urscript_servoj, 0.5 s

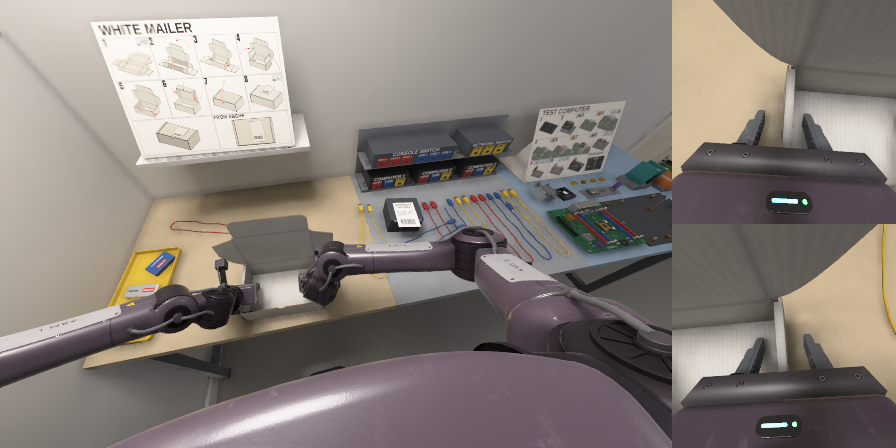R joints 50 26 -88 101 -58 -69 148, 446 -33 23, 54 -4 -84, -9 -100 -1, 56. L joints 64 59 -109 116 -21 -49 113, 451 191 30, 55 -5 -83, -9 -100 0, 54. Torso joints 832. Base. Camera 128 -14 687, 60 -14 -78, -22 -98 0
servoj([0.8759, 0.4487, -1.5336, 1.7637, -1.0149, -1.1960, 2.5839]) # right
rq_move(126) # right
servoj([1.1239, 1.0324, -1.8967, 2.0286, -0.3708, -0.8478, 1.9636]) # left
rq_move(131) # left
set_torso([0.832])
set_base([0.000, 0.000, 0.0000])

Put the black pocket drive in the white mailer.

servoj([0.9287, 0.5594, -1.5628, 1.9120, -0.9302, -1.1112, 2.5446]) # right
rq_move(127) # right
servoj([1.2256, 1.1485, -1.8408, 2.2264, -0.6324, -0.8659, 2.1201]) # left
rq_move(85) # left
